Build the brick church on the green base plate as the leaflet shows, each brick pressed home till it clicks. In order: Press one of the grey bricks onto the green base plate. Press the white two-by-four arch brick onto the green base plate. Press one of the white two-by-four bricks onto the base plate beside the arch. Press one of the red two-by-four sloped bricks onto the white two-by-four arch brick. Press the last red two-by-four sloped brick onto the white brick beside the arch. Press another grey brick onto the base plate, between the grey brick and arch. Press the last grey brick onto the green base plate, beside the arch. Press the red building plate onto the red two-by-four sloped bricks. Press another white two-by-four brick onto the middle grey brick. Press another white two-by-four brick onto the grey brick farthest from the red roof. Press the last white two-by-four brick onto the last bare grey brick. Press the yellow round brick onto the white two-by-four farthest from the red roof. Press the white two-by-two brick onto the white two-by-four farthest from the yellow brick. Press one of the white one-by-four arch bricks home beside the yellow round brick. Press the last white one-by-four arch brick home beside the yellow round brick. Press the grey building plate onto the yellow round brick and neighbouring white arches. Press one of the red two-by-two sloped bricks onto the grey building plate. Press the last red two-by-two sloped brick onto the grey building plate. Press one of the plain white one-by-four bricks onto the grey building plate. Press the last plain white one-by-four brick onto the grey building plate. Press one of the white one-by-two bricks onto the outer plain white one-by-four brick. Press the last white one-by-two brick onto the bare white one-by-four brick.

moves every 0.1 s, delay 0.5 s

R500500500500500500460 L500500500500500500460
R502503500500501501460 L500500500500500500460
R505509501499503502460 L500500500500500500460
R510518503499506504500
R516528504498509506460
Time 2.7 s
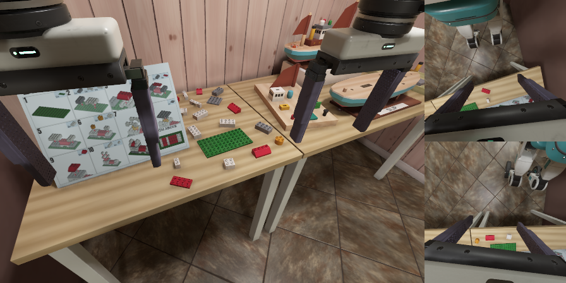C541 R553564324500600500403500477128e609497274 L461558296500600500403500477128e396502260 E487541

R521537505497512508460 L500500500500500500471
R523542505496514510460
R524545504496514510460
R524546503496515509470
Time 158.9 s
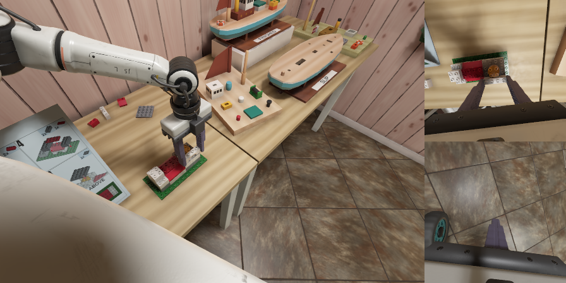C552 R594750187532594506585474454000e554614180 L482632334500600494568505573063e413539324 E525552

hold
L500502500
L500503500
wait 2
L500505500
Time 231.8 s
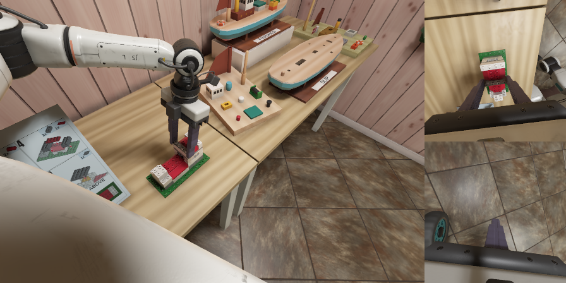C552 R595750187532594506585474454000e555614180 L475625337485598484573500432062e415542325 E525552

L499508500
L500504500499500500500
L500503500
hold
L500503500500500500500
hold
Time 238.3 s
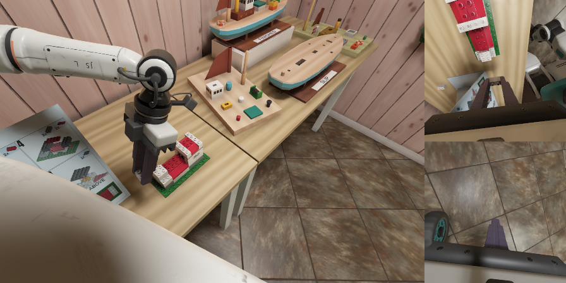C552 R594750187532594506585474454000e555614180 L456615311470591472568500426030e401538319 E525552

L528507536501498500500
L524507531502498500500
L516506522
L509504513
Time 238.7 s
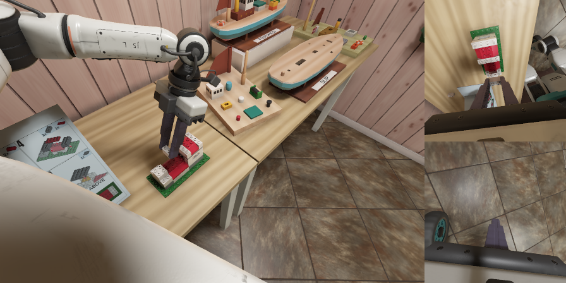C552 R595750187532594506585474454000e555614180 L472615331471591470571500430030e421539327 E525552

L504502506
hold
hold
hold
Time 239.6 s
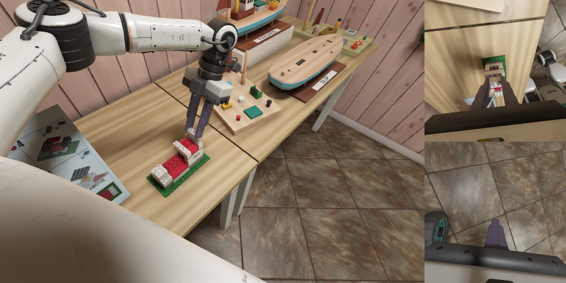C552 R595750187532594506585474454000e555614180 L483618346472591471573501431030e438541330 E525552

L499509499
L499509499
hold
L500505500500500500500
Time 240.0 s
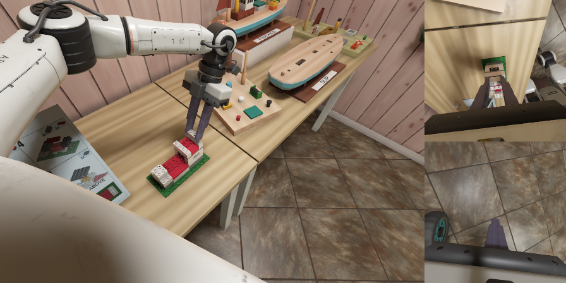C552 R594750187532594506585474454000e555614180 L483621346472591471573501432030e439542330 E525552

L500502500
L500502500500500500500
hold
hold
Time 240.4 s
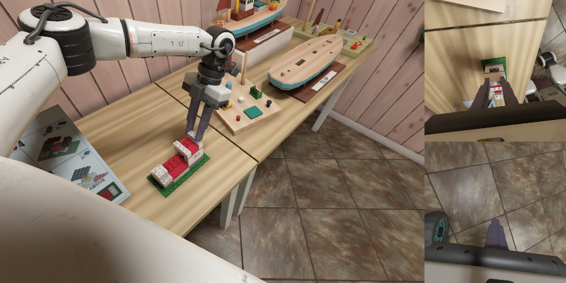C552 R594751187532594506585474454000e555614180 L483622346473592471573501432030e438543330 E525552

L500502500500500500510
hold
hold
hold
hold
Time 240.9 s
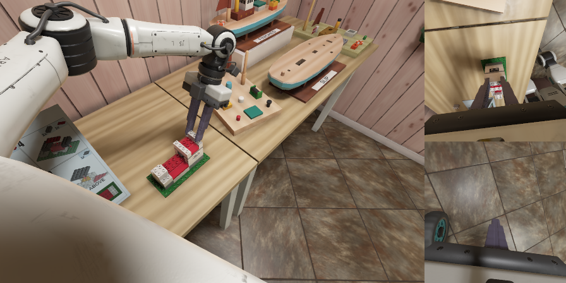C552 R595750187532594506585474454000e555614180 L483622346472591471573501432030e438543330 E525552

hold
hold
L500493500
L499486500
L493477500501497500500
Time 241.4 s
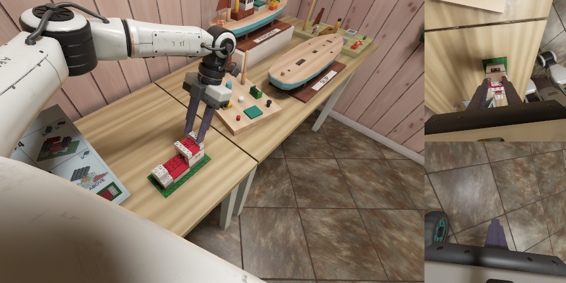C552 R594750187532594506585474454000e555614180 L483622346472591471573500432040e439543329 E525552

L485472500503494500491
L473481501505489501500
L463495501506485501500
L457505502506483501500
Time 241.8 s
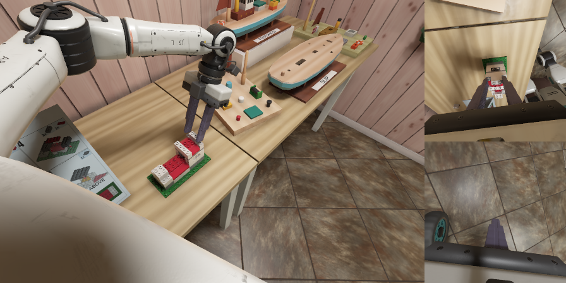C552 R594750187532594506585474454000e555614180 L483619346472592471573501432040e438541330 E525552

L456509503506483500500
L456511504507483500500
L454512506507483501500
L452513508507483501500e462500479
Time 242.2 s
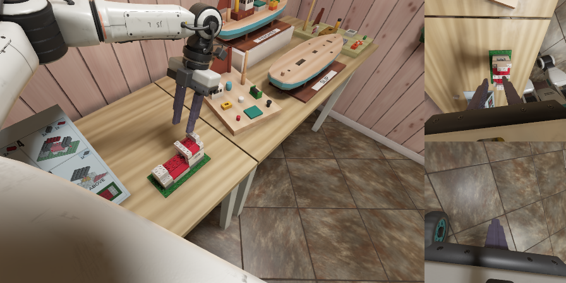C552 R594750187532594506585474454000e555614180 L472611346476593473583506445031e423537328 E525552

L452514509507483500500
L452514510507483500500
L451515509507483500500
L451515508508483499500
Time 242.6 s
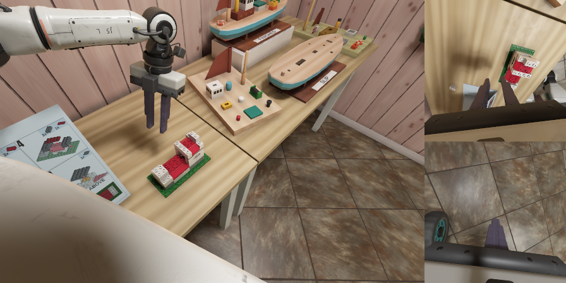C552 R595750187532594506585474454000e555614180 L452616348482596478595511470031e403538320 E525552

L452515505508483499500
L452515501507483499500
L453515498506483498500
L454515492505483498500
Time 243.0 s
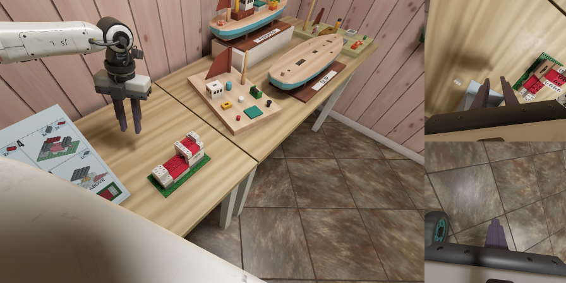C552 R594750187532594506585474454000e555614180 L430622352488598485599512498031e388539309 E525552

L456514487505483497500
L460513485505484497500
L465511485504486498500
L475508489502490498500
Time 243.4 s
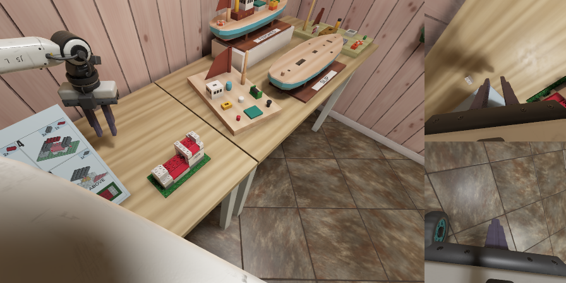C552 R594750187532594506585474454000e555614180 L408629353494600493596508525031e377541295 E525552

L485505493501494499500e495503488
L493503497
hold
L500500500500500500500
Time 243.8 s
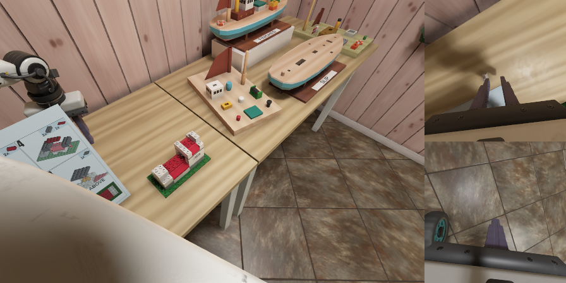C552 R595750187532594506585474454000e555614180 L390635347499600499587502548031e369540281 E525552

hold
L500501500
L500508499
L501514497500499500500
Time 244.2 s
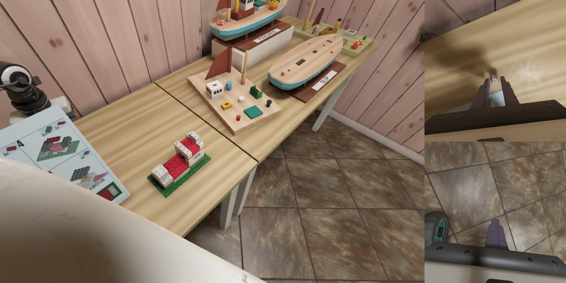C552 R595750187532594506585474454000e555614180 L386636345500600500585500553031e368541278 E525552

L500516498
L500515500500500500468
L500510500
hold
L500500500
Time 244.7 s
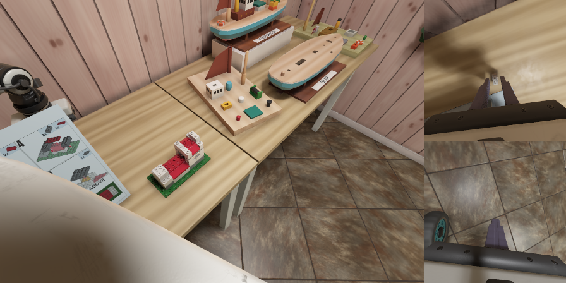C552 R594750187532594506585474454000e555614180 L386640344500600500584500554031e368541279 E525552

hold
hold
hold
hold
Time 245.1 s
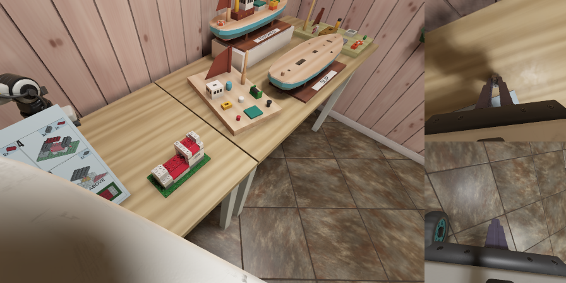C552 R594750187532594506585474454000e555614180 L386644344500600500584500554015e369541281 E525552

L500494500
L501486501
L505475503
L512468508
L525473517
L538482526499500500500
L544489529
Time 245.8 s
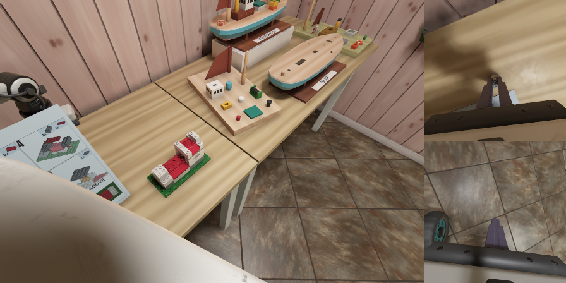C552 R595750187532594506585474454000e555614180 L386641344500600500584500554014e368541279 E525552

L547492527499499500500
L549492520
L551490512500498500500
L551487502501497499500
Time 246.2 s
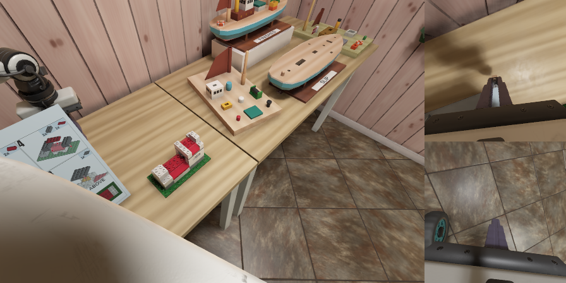C552 R594750187532594506585474454000e555614180 L397629352500600499584500554014e371540285 E525552

L551484494501497499500e513494516
L549482486501496499500
L547482480501496499500
L546484477501495499500
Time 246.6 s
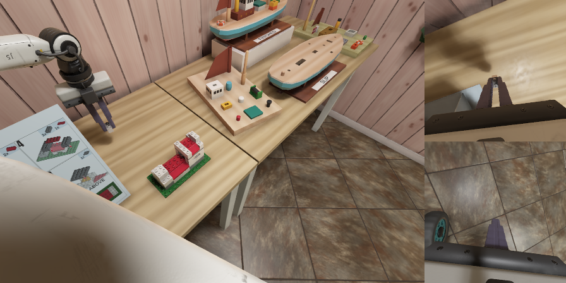C552 R594750187532594506585474454000e555614180 L419625361500600498583501556014e380540300 E525552

L547486476501495499500
L547489475500494500500
L547492475499493500500e525493521
L543498477498493500500e527493521
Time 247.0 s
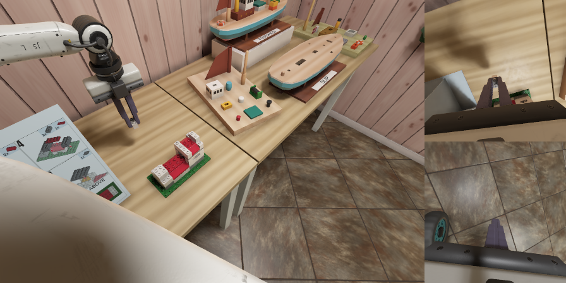C552 R594750187532594506585474454000e555614180 L441618355501600501580499560014e385538306 E525552

L537502480498493500500
L527502485499495500500
L517501491499497500500
L507501496
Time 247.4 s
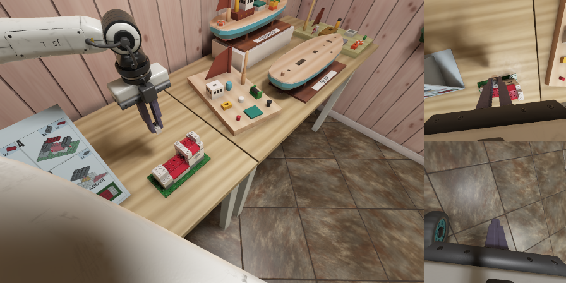C552 R594750187532594506585474454000e555614180 L462613344501600502574498567014e393536313 E525552

hold
L500500500
hold
hold
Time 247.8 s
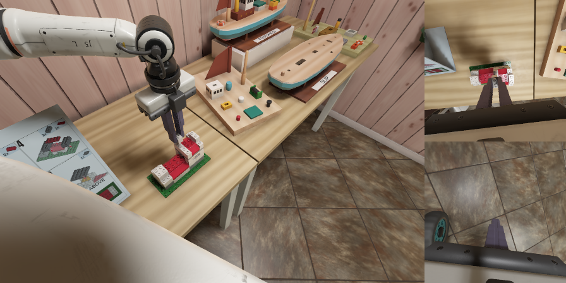C552 R594750187532594506585474454000e555614180 L474613338500600500569500572014e401535319 E525552

L501504500500501500500
L502508500500502500500
L502512500
L501514500
L500513500
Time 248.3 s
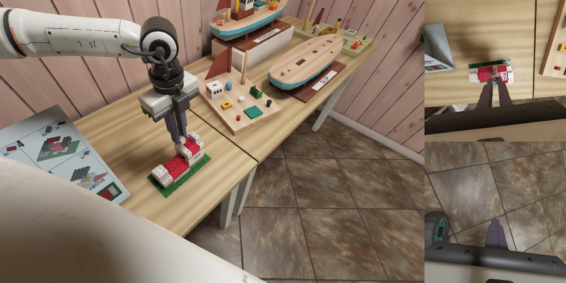C552 R594750187532594506585474454000e555614180 L475613337500600499568500573014e403536320 E525552

L500510500
L500508500
L500507500
L500507500
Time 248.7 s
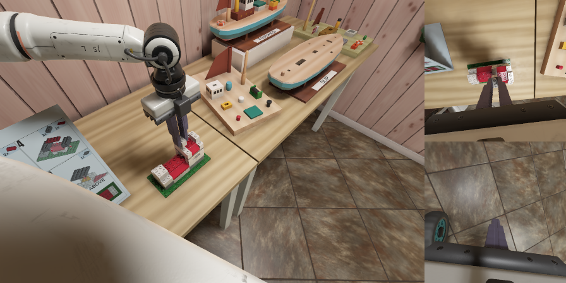C552 R594750187532594506585474454000e555614180 L476617337500600499570500572014e404537320 E525552

L500509500
hold
hold
L499505500
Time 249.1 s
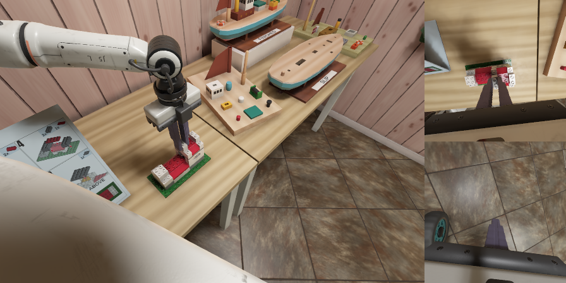C552 R594750187532594506585474454000e555614180 L476622337500600499570500572014e404539321 E525552

L499502500
hold
L500501500
hold
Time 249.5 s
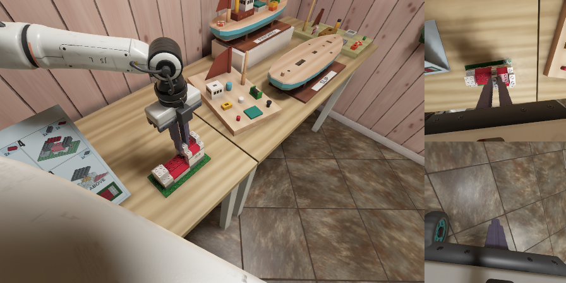C552 R595751187532594506585474454000e555614180 L476622337500600500570500572014e404539321 E525552

hold
L500501500500500500510
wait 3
L500500500
hold
hold
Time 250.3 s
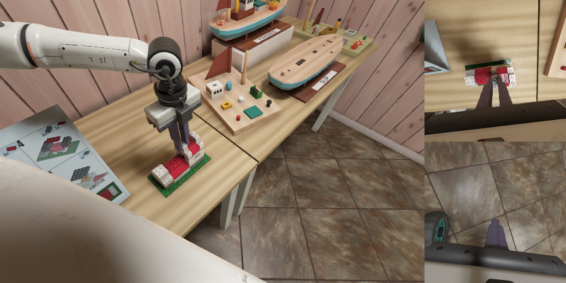C552 R594750187532594506585474454000e555614180 L476622337500600500570500572014e404539320 E525552

hold
L500494500
L500487500
L499476501
L496467504500500500540e495485497
L488462512500500500540
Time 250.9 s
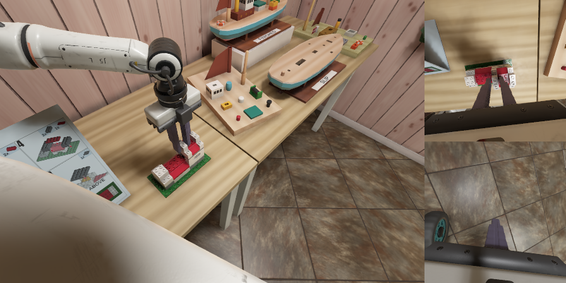C552 R594750187532594506585474454000e555614180 L476622337500600499570500572024e404539320 E525552

L481463520500500500540
L478468522500500500540
L479475520500500501540
L485484516500500501540
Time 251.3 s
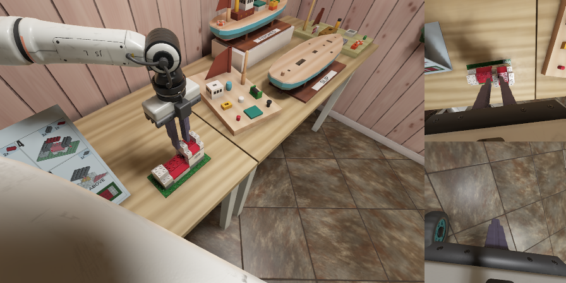C552 R594750187532594506585474454000e555614180 L475614337500600500570500572024e403535319 E525552

L491492511500500500540
L495498505500500500540
L498500501500500501532
hold
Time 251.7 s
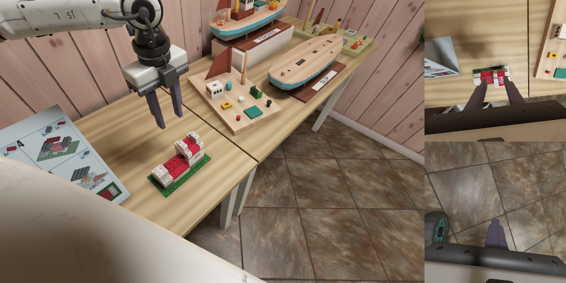C552 R595750187532594506585474454000e555614180 L467599346501600500570500572064e397531316 E525552

hold
hold
hold
hold
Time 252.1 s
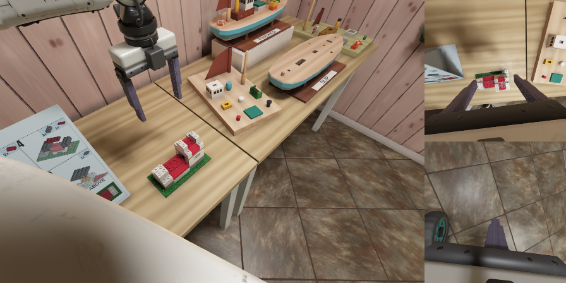C552 R595750187532594506585474454000e555614180 L464595349500600500570500572125e397531315 E525552

hold
hold
hold
hold
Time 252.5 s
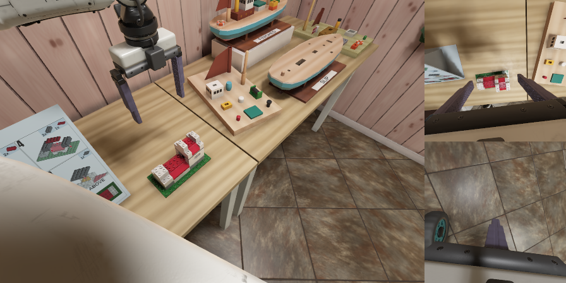C552 R595750187532594506585474454000e555614180 L464595349500600500570500572128e397531315 E525552

hold
hold
hold
hold
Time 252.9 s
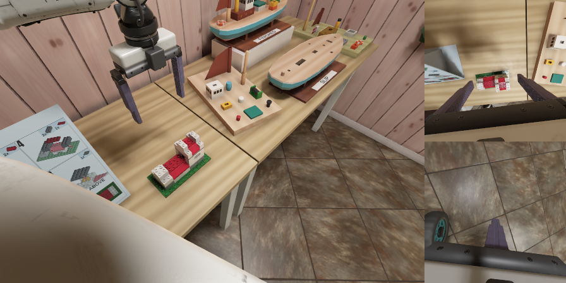C552 R595750187532594506585474454000e555614180 L464595349500600500570500572128e397531315 E525552

hold
hold
hold
hold
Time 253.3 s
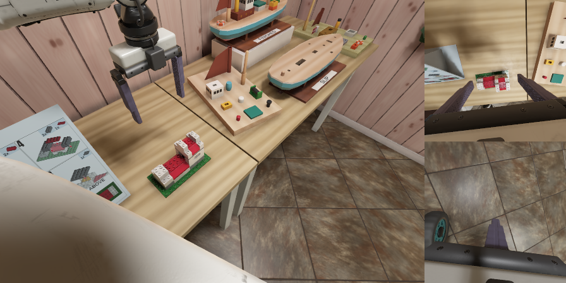C552 R595750187532594506585474454000e555614180 L464595349500600500570500572128e397531315 E525552

done
